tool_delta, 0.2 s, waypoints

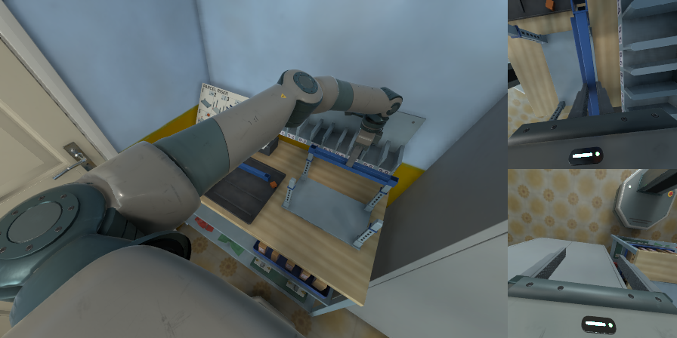R 578 534 -105, 0 100 0, -82 0 57, 128. L 392 557 527, 0 100 0, 56 0 83, 19. Base. Head 34 49. Camera 1575, 0 75 66, 100 0 0

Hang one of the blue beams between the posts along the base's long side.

R500500500500500500500 L500500520500500500481 B500500500 E499500
